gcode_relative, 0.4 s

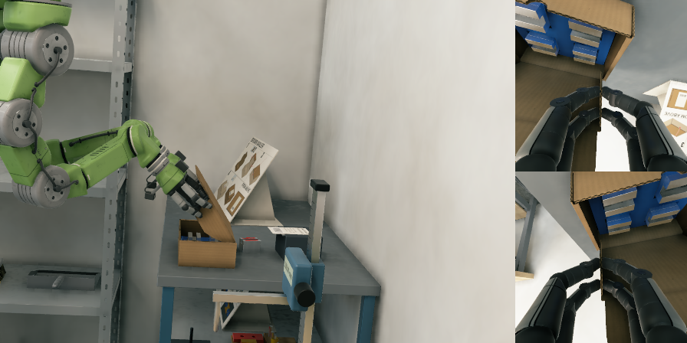R 521 -85 157, 71 -27 -65, 44 89 11, 0, tips 18 -6 145, 18 6 146, -18 6 146, -18 -6 145. L 578 103 156, 74 -17 -66, 12 99 -12, 0, tips 18 6 145, 18 -7 146, -18 -6 146, -18 6 145. Base. Camera -85 -1720 537, 41 90 -15, 91 -41 8

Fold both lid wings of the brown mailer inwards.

T1 G91 G1 X-23.0 Y4.2 Z-40.1 A-10.6 B-18.9 C5.5 S0.0
T2 G91 G1 X-22.3 Y7.4 Z-40.3 A-1.9 B-22.0 C-3.4 S0.0
